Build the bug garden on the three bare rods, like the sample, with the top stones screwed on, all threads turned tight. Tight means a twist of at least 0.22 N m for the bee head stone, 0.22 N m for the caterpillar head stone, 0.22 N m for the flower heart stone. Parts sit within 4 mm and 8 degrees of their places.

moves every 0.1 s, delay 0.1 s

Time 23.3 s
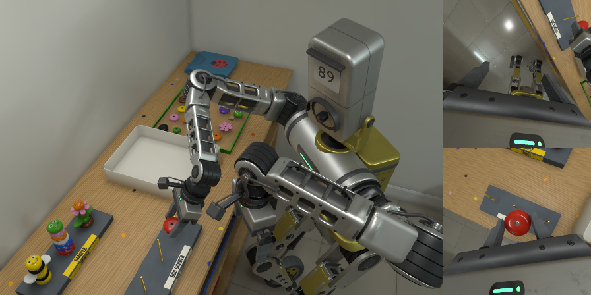C543 R464720404452587488474500597054e485654481 L515668363500600500468500595110e576626327

R499509498
R500503500
R500501500
hold
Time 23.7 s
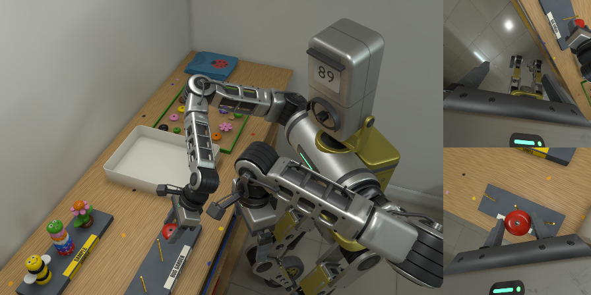C543 R463724403452587488474500597054e484657479 L515668363500600500468500595110e576626327

hold
hold
R495500499
R488501497
R483502496
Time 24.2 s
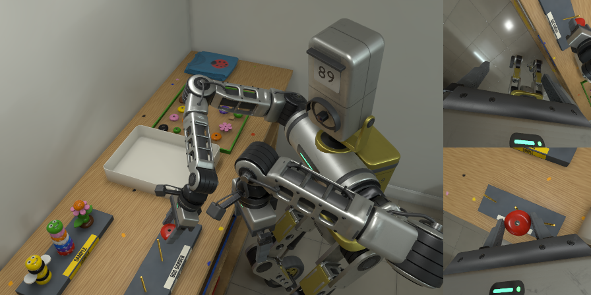C543 R461724402452587488474500597054e484657479 L515668363500600500468500595110e576626327

R481503495
R485504496
R490505497
R494504499
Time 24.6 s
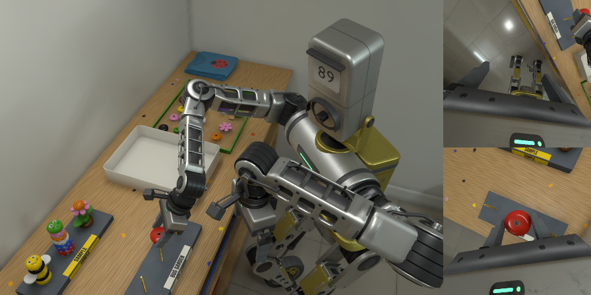C543 R454726400452587488474500597054e483660477 L515668363500600500468500595110e576626327

R498504500
R500504500
R500505500
R500505500
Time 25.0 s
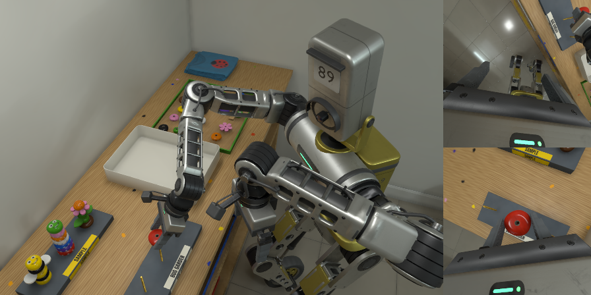C543 R453728400452587487474500597054e483661477 L515668363500600500468500595110e576626327

R500505500
R500510500e500502498
R500516500e499506499
R500522500e499509497
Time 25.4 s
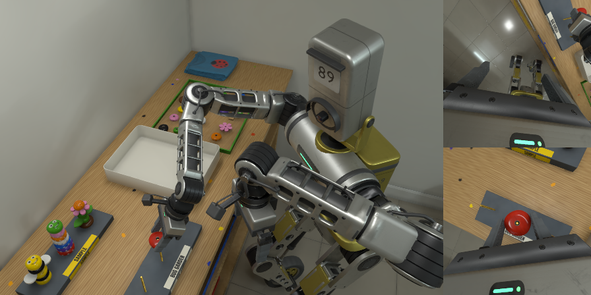C543 R453732400452587488474500597054e483662476 L515668363500600500468500595110e576626327

R500528500
R501532500
R501533500
R500531500
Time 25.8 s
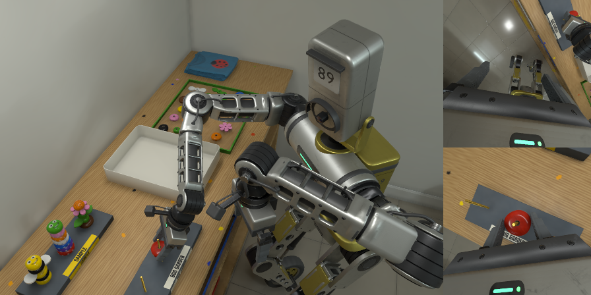C543 R453745400452587488474500597054e482668474 L515668363500600500468500595110e576626328

R500527500
R500521500
R500514500
R500508500
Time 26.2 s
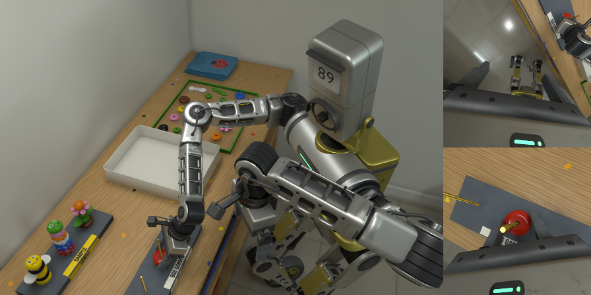C543 R453756400452587488474500597054e482676472 L515668363500600500468500595110e576626328

R500503500
hold
hold
R500500500500500500510
R500500500500500500509
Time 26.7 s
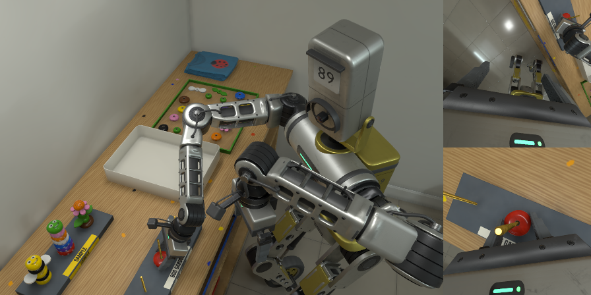C543 R453757400452587487474500597054e482677471 L515668363500600500468500595110e576626328

hold
hold
hold
hold
R500492500
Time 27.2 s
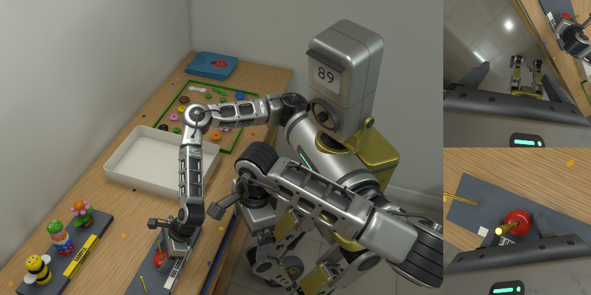C543 R453757400452587487474500597063e482677471 L515668363500600500468500595110e576626328

R500483500
R500469500e500480507
R500457500e501473508
R499449500e503468509
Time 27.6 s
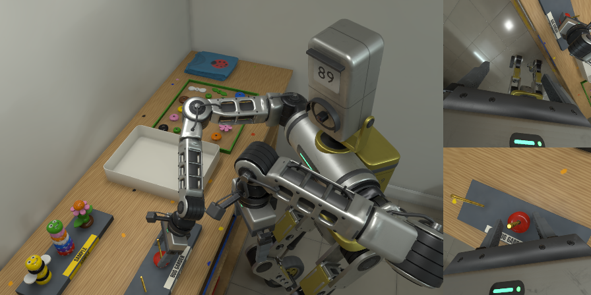C543 R453747400452587487474500597063e482673473 L515668363500600500468500595110e576626327

R499449503
R495456514
R489468528500501500500
R485485541
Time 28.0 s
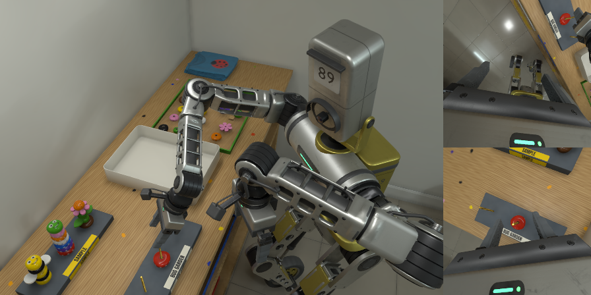C543 R452727404452587487474500597063e483660479 L515668363500600500468500595110e576626327

R484498549500502500500
R485505552
R486507552500502500500e508503546
R488508553e511504544
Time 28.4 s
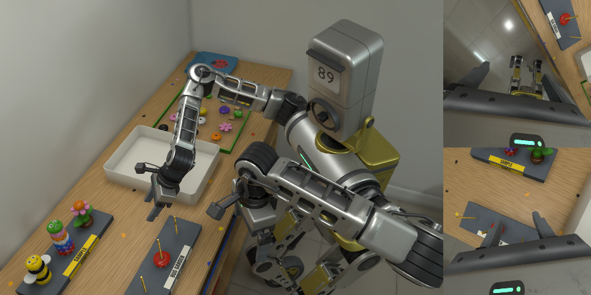C543 R445726426451587488477500597063e484660498 L515668363500600500468500595110e576626327

R490507553500501500500e515504545
R492507553500502500500
R494506554
R497507554501502500500
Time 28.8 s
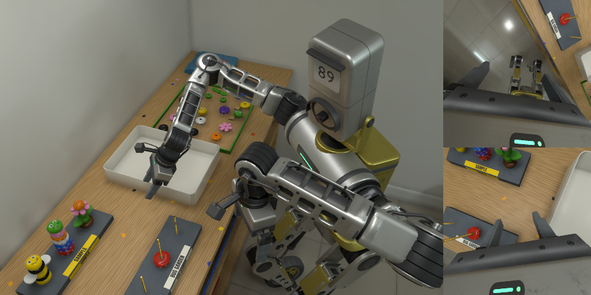C543 R441729449451586489479500598063e491662518 L515668363500600500468500595110e576626327

R498507554
R500507554500502500500
R502506554
R504506554500502500500
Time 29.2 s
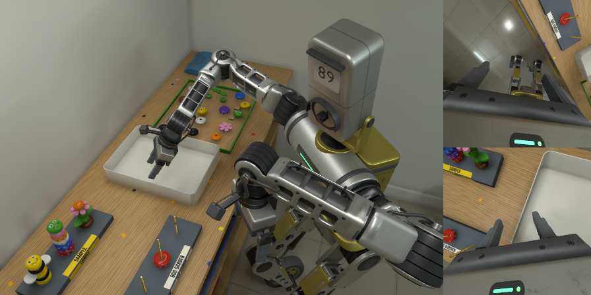C543 R440732473451586490481500598063e503668536 L515668363500600500468500595110e576626327

R506506554
R508506553
R510506553501502500500
R512507552
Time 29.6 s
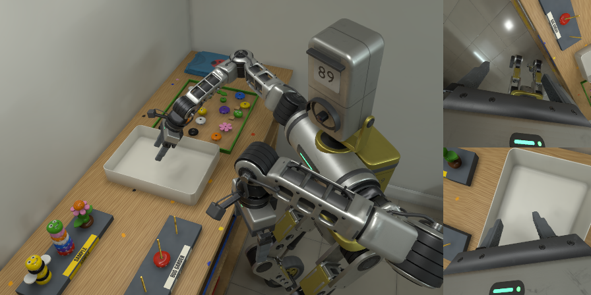C543 R443734497450586491483500599063e520675550 L515668363500600500468500595110e576626327

R514507552500502499500e542519514
R515506552e544522512
R517506551500502500500e541523507
R520507550
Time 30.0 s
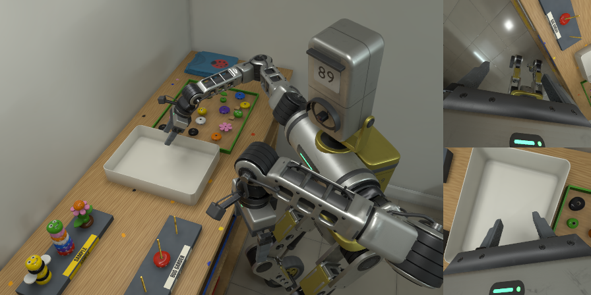C543 R450737520451587492486501599063e538684557 L515668363500600500468500595110e576626327

R521506549501501500500
R523507550501502500500
R525507548e535513497
R527506547500501500500e533513495
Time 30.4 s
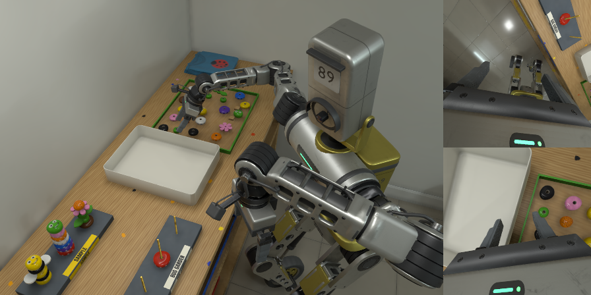C543 R459740542450587494488500599063e556691558 L515668363500600500468500595110e576626327

R528506546500502500500e530510494
R530507545e527506494
R531507544500501500500e526506493
R533506542500502500500e524507492
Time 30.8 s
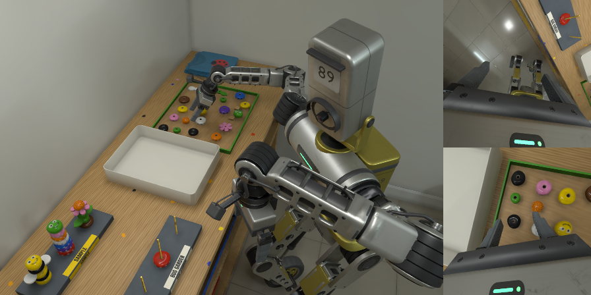C543 R472743562450586495490500600063e570696555 L515668363500600500468500595110e576626327

R535506541e522506492
R536507540501502499500e520504492
R537508539e518504492
R539509537500501500500e516505492
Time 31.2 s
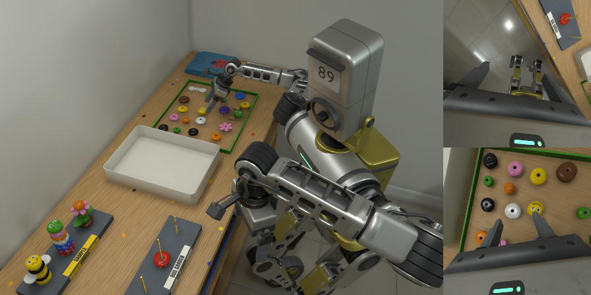C543 R488746580450587496493500600063e580698552 L515668363500600500468500595110e576626327

R538510534500502500500e514504493
R528515524e509505494
R517519514e503507496
R507515506
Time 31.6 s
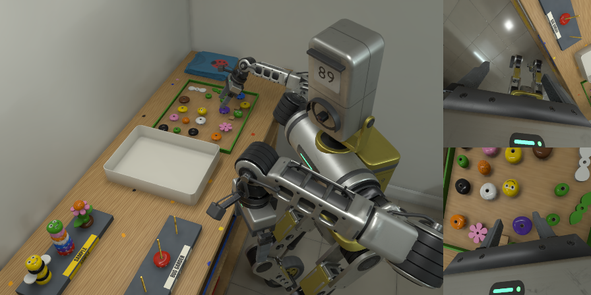C543 R502751592450586497495500600063e585701549 L515668363500600500468500595110e576626327

R502509502
R500504500
R500502500
hold
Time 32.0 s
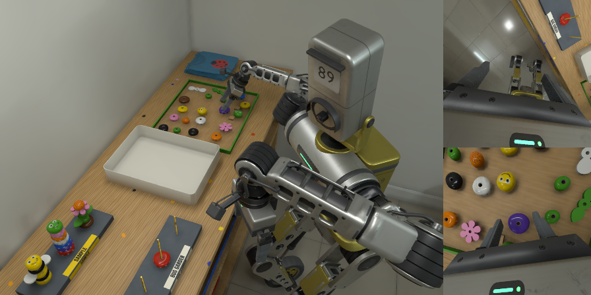C543 R503755593450587497495500600063e585702548 L515668363500600500468500595110e576626327

hold
hold
R501505499
R502509499
R502513500
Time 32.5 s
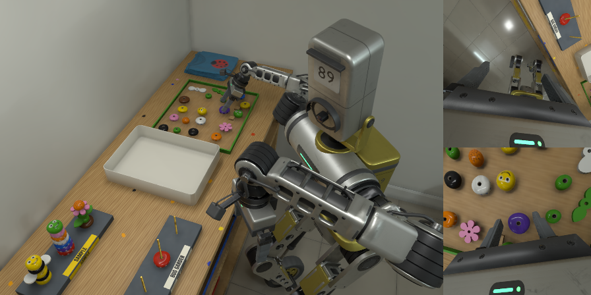C543 R503756593450587497495500600063e585703548 L515668363500600500468500595110e576626327

R501514500
R500511500
R500507500
hold
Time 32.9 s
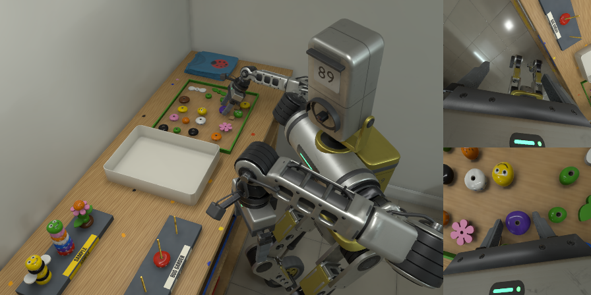C543 R504761593450587497495500600063e585704547 L515668363500600500468500595110e576626327

R500501500
R500500500500500500492
hold
hold
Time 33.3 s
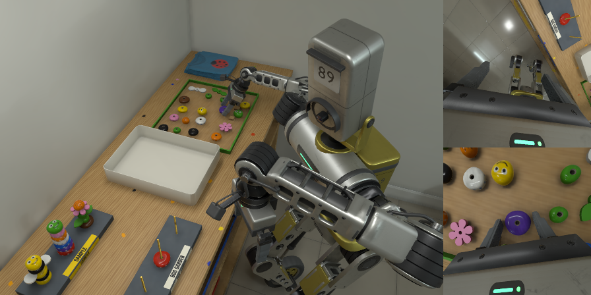C543 R504762593450587497494500600055e585705547 L515668363500600500468500595110e576626327

R500500500500500500492
hold
R500500500500500500492
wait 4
R500492500
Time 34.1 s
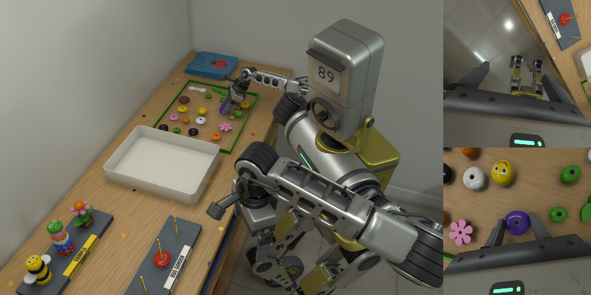C543 R504762593450587497494500600051e585705547 L515668363500600500468500595110e576626327

R497483499
R487476491500499500500e499493503
R475473481500497500500e494493505
R466478471500496500500e490493507
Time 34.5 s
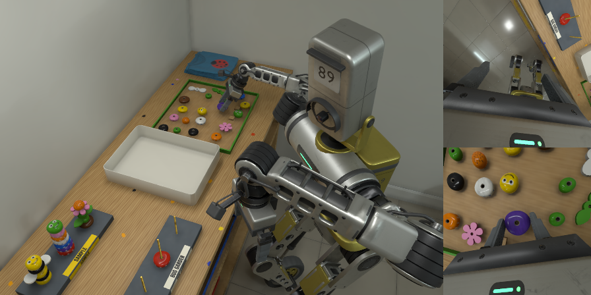C543 R500754590450587497494500600051e585702548 L515668363500600500468500595110e576626327

R462486464500496500500e486494508
R461490461500495500500e483495508
R462490460500495500500e480494509
R463490460500495500500e478494509
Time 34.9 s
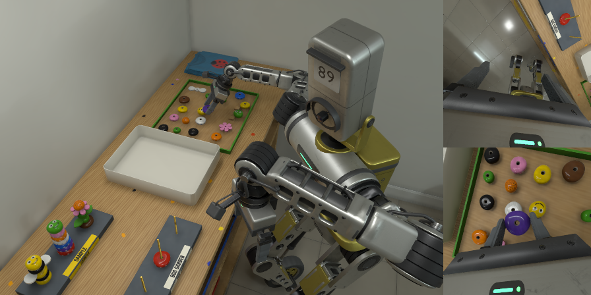C543 R483748575451587494487500599051e579700552 L515668363500600500468500595110e576626327

R464490459499495501500e476495508
R466490457499495501500e474495507
R468490455500495500500e473492507
R471490453500496500500e472491506
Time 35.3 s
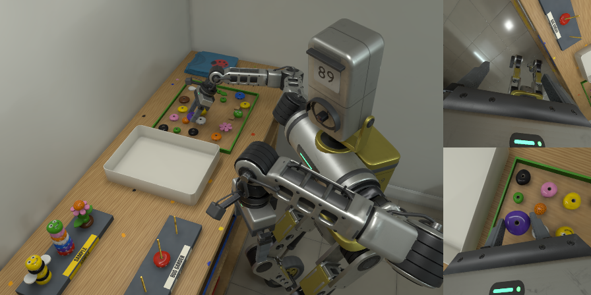C543 R468744556451587490480500598051e568697555 L515668363500600500468500595110e576626327

R473491452500496500500e471490505
R476491451500495500500e470489504
R478491450500495500500e467488502
R480492449500495500500
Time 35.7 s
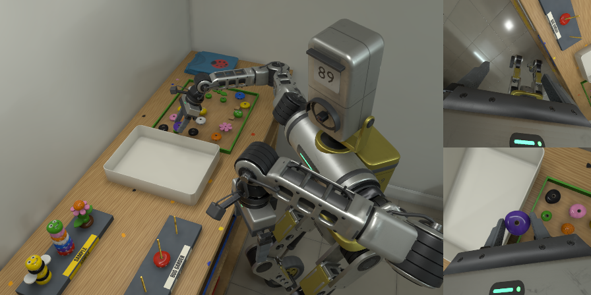C543 R457740535452587487473500596051e555692558 L515668363500600500468500595110e576626327

R481492448500495501500
R483492447499495500500
R485492447499496500500
R488491447500496500500
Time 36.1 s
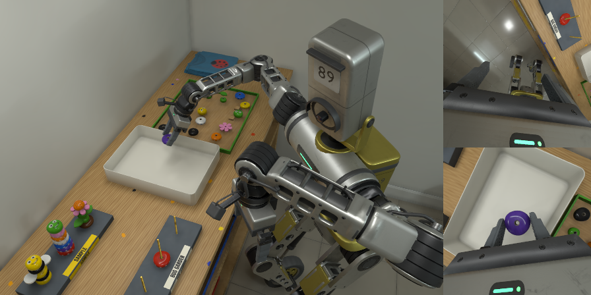C543 R448736511453587483466500594051e539685557 L515668363500600500468500595110e576626327

R490491446500495500500
R492492445500495500500
R494492445500495500500
R497491445499495501500
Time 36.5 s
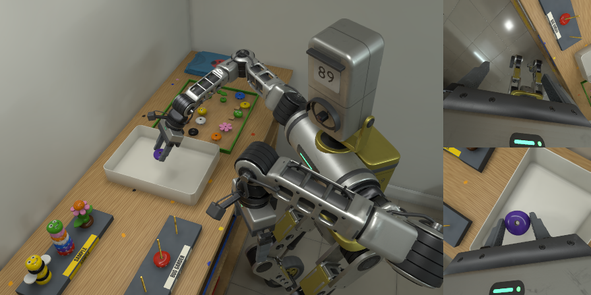C543 R444733487455587480460500591051e521676551 L515668363500600500468500595110e576626327

R499492445499495500500
R501491445500495500500
R504491445500495500500e469483469
R506491445500495500500e471483466
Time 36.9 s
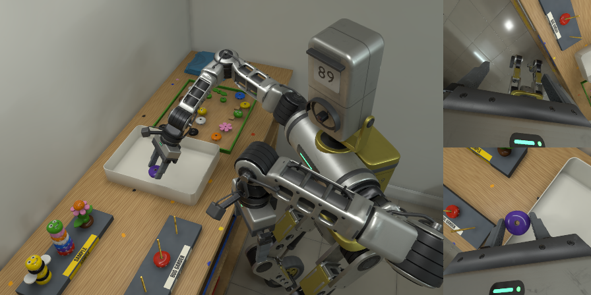C543 R444729463456587477453500588051e505669539 L515668363500600500468500595110e576626327

R508491446500495500500e473486463
R511492446500495500500e476489463
R513492447499495500500e479489461
R515491447499495500500e482489460
